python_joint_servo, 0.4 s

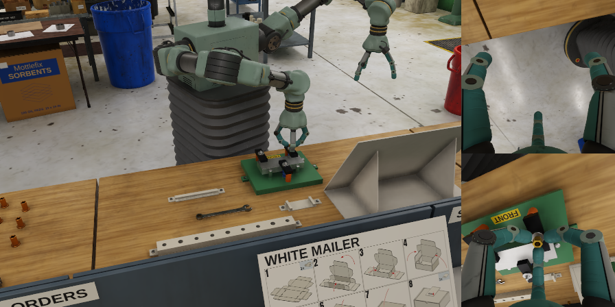R joints 103 4 -112 102 -104 79 -131, 418 43 71, 0 0 -100, 93 37 -1, 21, tips 0 -19 133, 16 9 133, -16 9 133. L joints -10 121 5 107 -89 91 -100, 375 477 234, 0 0 -100, 0 -100 0, 142, tips 0 82 147, 71 -41 147, -71 -41 147. Torso joints 370. Base. Camera 1321 -791 788, -72 46 -52, 56 83 -3
right.servo_j([1.794, 0.077, -1.961, 1.781, -1.807, 1.381, -2.287])
right.gripper.move(0.021)
right.move_thumb(0.000, -0.019, 0.133)
right.move_index(0.016, 0.009, 0.133)
right.move_middle(-0.016, 0.009, 0.133)
left.servo_j([-0.172, 2.105, 0.088, 1.859, -1.558, 1.589, -1.741])
left.gripper.move(0.142)
left.move_thumb(0.000, 0.082, 0.147)
left.move_index(0.071, -0.041, 0.147)
left.move_middle(-0.071, -0.041, 0.147)
torso.move(0.370)
base.move(0.000, 0.000, 0.000)

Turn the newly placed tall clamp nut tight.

right.servo_j([1.795, 0.077, -1.960, 1.781, -1.806, 1.381, -2.287])
right.gripper.move(0.010)
right.move_thumb(0.000, -0.013, 0.133)
right.move_index(0.011, 0.007, 0.133)
right.move_middle(-0.012, 0.006, 0.133)
